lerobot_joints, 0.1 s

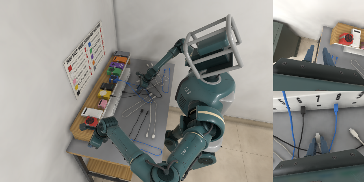R joints 67 71 -104 109 -140 37 -127, 453 -334 26, 49 8 -87, 19 -98 2, 15. L joints 122 64 -123 108 -100 60 -132, 534 322 279, 52 0 -86, 0 -100 0, 30. Torso joints 423. Base. Camera 218 692 1060, 17 -69 -71, -97 -23 -1
{"right_j1.pos": 67.0, "right_j2.pos": 71.1, "right_j3.pos": -104.4, "right_j4.pos": 109.0, "right_j5.pos": -139.8, "right_j6.pos": 37.3, "right_j7.pos": -127.1, "right_grip.pos": 14, "left_j1.pos": 122.4, "left_j2.pos": 63.5, "left_j3.pos": -122.8, "left_j4.pos": 108.3, "left_j5.pos": -100.5, "left_j6.pos": 59.9, "left_j7.pos": -132.4, "left_grip.pos": 27, "t1.pos": 422.9, "forward.pos": 0.0, "left.pos": 0.0, "turn_left.pos": 0.0}

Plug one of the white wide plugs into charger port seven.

{"right_j1.pos": 71.8, "right_j2.pos": 68.7, "right_j3.pos": -102.8, "right_j4.pos": 107.1, "right_j5.pos": -131.4, "right_j6.pos": 41.0, "right_j7.pos": -132.5, "right_grip.pos": 0, "left_j1.pos": 122.4, "left_j2.pos": 63.5, "left_j3.pos": -122.8, "left_j4.pos": 108.4, "left_j5.pos": -100.5, "left_j6.pos": 59.9, "left_j7.pos": -132.4, "left_grip.pos": 27, "t1.pos": 423.1, "forward.pos": 0.0, "left.pos": 0.0, "turn_left.pos": 0.0}
